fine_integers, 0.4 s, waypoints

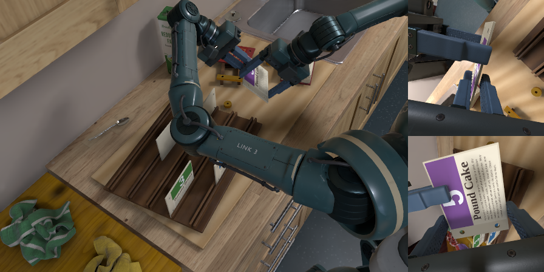R 455 167 197, 36 61 -70, -36 -60 -71, 89. L 508 170 217, -35 -61 -71, 36 61 -70, 14. Base. Camera -187 559 878, 61 -22 -76, -43 -90 -8
45458,16729,19671,-22807,6229,-2610,8911,50826,17007,21740,-7176,-26433,10861,1410,0,0,0

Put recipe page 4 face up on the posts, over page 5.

46584,14944,19224,-23270,6564,-2427,8320,52425,19918,24976,-7262,-26443,10840,2438,-1,-20,2
